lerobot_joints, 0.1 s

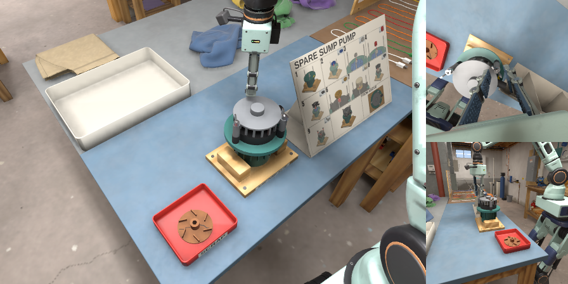R joints 20 30 15 89 -8 62 -55, 554 -88 234, 1 0 -100, 79 -62 1, 34. Torso joints 397. Base. Camera 65 292 724, 57 -30 -76, -50 -87 -3
{"j1.pos": 20.0, "j2.pos": 29.7, "j3.pos": 14.5, "j4.pos": 89.3, "j5.pos": -8.3, "j6.pos": 61.7, "j7.pos": -55.2, "grip.pos": 25, "t1.pos": 397.5, "forward.pos": 0.0, "left.pos": 0.0, "turn_left.pos": 0.0}

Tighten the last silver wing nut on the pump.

{"j1.pos": 21.3, "j2.pos": 30.5, "j3.pos": 16.5, "j4.pos": 89.9, "j5.pos": -9.7, "j6.pos": 60.7, "j7.pos": -57.5, "grip.pos": 25, "t1.pos": 397.5, "forward.pos": 0.0, "left.pos": 0.0, "turn_left.pos": 0.0}
